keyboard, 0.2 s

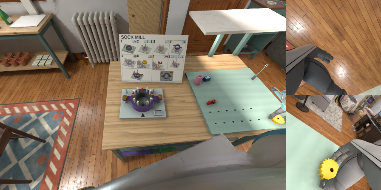R 743 618 293, 1 100 0, 99 -1 -17, 52, tips 15 12 124, 21 78 125, 4 79 125. L -248 788 -492, 15 25 -96, 18 -96 -22, 96, tips 15 12 123, 21 -106 124, 4 -106 125. Base. Head -21 54. Camera 1428, 0 81 59, 100 0 0

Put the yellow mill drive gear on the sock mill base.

R> a3 r20 w1 x15
